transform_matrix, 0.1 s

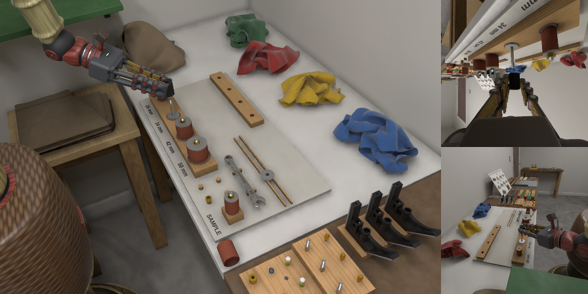R 499 160 135, 72 -59 -36, 64 77 2, 26. Base. Camera 310 -681 705, 27 67 -69, 90 -43 -7
matrix: -0.265 0.640 0.721 0.499 0.239 0.768 -0.594 0.160 -0.934 0.015 -0.357 0.135; gripper: 0.026
base: 0.000 0.000 0.000

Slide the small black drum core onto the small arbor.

matrix: -0.268 0.640 0.720 0.498 0.226 0.768 -0.599 0.157 -0.937 0.002 -0.350 0.129; gripper: 0.020
